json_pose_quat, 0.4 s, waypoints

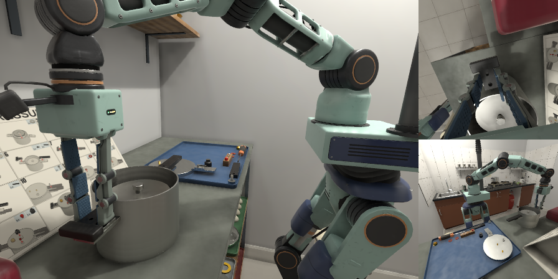R 489 465 937, -1 0 -100, 100 3 -1, 29. Base. Camera 235 719 1124, 25 -94 -23, -97 -26 2
{"arm": {"position": [0.489, 0.465, 0.937], "rotation": [0.003, -0.696, -0.718, 0.002], "gripper": 0.029}, "base": [0.000, 0.000, 0.000]}

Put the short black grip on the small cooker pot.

{"arm": {"position": [0.489, 0.465, 0.936], "rotation": [0.004, -0.693, -0.720, -0.001], "gripper": 0.000}, "base": [-0.001, 0.000, 0.000]}
